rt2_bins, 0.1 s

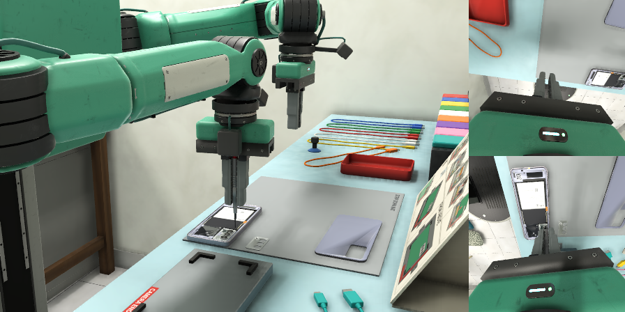R 512 -83 65, 0 0 -100, 99 15 0, 8. L 521 198 131, -1 0 -100, -1 -100 0, 8. Base. Camera 807 -786 337, -38 89 -26, 92 39 0

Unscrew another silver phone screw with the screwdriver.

0 128 128 126 128 128 128 255 128 128 128 128 128 128 234 128 128 128
